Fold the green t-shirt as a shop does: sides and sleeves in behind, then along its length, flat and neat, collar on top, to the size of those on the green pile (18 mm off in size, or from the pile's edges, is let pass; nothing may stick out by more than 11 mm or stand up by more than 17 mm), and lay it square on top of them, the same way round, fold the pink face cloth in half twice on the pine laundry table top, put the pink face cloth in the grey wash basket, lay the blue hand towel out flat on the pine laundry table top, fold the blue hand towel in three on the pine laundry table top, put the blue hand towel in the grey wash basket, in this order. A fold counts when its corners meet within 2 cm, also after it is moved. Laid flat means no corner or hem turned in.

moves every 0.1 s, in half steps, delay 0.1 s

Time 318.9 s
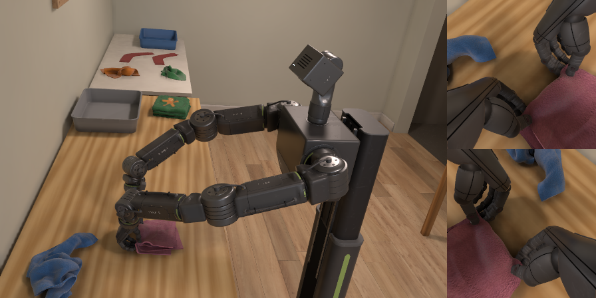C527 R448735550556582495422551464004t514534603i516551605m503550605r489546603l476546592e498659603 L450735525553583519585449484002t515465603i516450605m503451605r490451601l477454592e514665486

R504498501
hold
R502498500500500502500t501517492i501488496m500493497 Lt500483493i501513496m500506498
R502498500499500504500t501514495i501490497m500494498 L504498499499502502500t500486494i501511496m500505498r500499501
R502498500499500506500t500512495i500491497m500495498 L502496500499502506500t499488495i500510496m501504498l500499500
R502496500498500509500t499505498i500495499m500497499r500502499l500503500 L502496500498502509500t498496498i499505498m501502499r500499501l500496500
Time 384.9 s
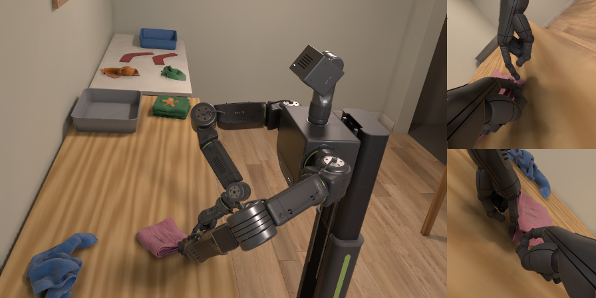C527 R507737543501600500401501488000t528565579i525591602m504534554r492531549l482532546e497650598 L495743518494599516531517406000t527434579i524407602m504466553r491469549l482468546e530650447

R495472503 L513492476
R495476503 L507490476
R491478504 L501488477
R490482502 L493486479
R490484502 L489484480
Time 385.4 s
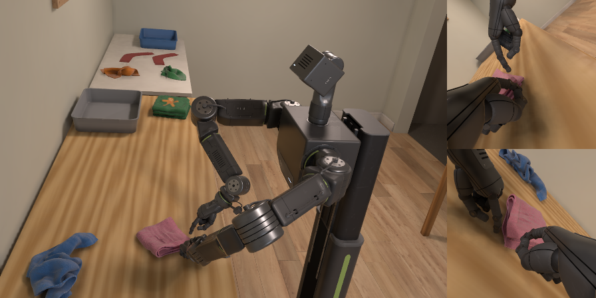C527 R506732544501600500401501488000t528565579i524592602m504534554r492531549l482532546e496645600 L497741513494599516531517407000t527434579i524407602m504466553r491469549l482468546e533647443

R490486502 L485484481
R490490502 L482482484
R490492502 L481482488
R490496502 L479484491
R492496502 L480486492
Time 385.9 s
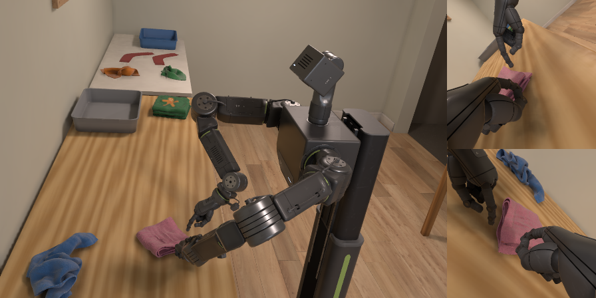C527 R503729544501600501401501488000t528565579i524592602m504534554r492531549l482532546e496643601 L493738509494598516531517407000t527434579i524407602m504466553r491469549l482468546e533643443

R496498501 L486490495
hold
hold
hold
R497494503498496500500 L501492504500492498500
